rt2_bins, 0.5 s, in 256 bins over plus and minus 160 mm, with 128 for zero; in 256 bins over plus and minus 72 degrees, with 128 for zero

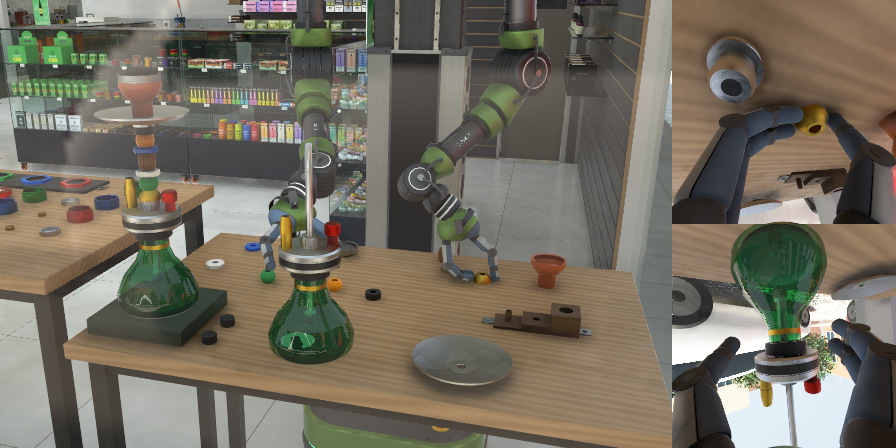R 574 -72 836, 76 45 -47, -51 86 0, 100, tips 0 -59 146, 12 59 146, -12 57 146. L 255 187 704, 19 24 -95, -22 95 20, 34, tips 0 58 146, 12 9 131, -12 6 136. Base. Camera 1652 321 1277, -91 -28 -31, -29 96 0

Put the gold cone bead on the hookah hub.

0 128 128 128 128 128 128 53 128 128 128 128 128 128 128 128 128 128 128 131 128 128 128 223 128 124 129 128 130 127 128 128 128 128 128 128
